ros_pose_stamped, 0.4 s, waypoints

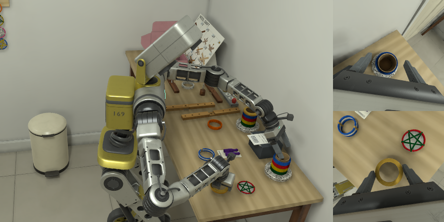R 356 -228 831, 21 45 -87, 90 -43 -1, 76. L 646 -82 913, 53 -34 -78, -55 -84 0, 90. Base. Camera 16 -1391 1947, 7 83 -55, 100 -2 8
right_pose: {position: {x: 0.3562, y: -0.2277, z: 0.8314}, orientation: {x: -0.819, y: -0.515, z: -0.215, w: 0.138}}
right_gripper: {position: 0.0760}
left_pose: {position: {x: 0.6465, y: -0.0822, z: 0.9129}, orientation: {x: 0.904, y: -0.268, z: 0.320, w: 0.094}}
left_gripper: {position: 0.0896}
base: {forward: 0.0000, left: 0.0000, turn_left: 0.000}

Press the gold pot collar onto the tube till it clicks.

right_pose: {position: {x: 0.4638, y: -0.1756, z: 0.8744}, orientation: {x: -0.893, y: -0.371, z: -0.235, w: 0.102}}
right_gripper: {position: 0.0654}
left_pose: {position: {x: 0.6174, y: -0.0431, z: 1.0179}, orientation: {x: 0.904, y: -0.269, z: 0.319, w: 0.095}}
base: {forward: -0.0002, left: 0.0001, turn_left: 0.000}
